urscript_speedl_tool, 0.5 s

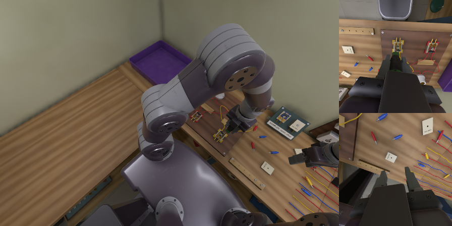R 517 575 94, 1 100 0, 99 -1 -17, 52. L 282 588 247, 0 100 0, -59 0 81, 30. Base. Camera 747, 0 88 48, 100 0 0

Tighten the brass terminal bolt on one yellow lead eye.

speedl(in_tool([0.000, 0.000, 0.000, 0.00, 0.00, 0.00]), a=5) # right
rq_move(115) # right
speedl(in_tool([0.000, 0.001, -0.014, -0.01, -0.01, -0.19]), a=5) # left
rq_move(199) # left
set_base([0.000, 0.000, 0.000])
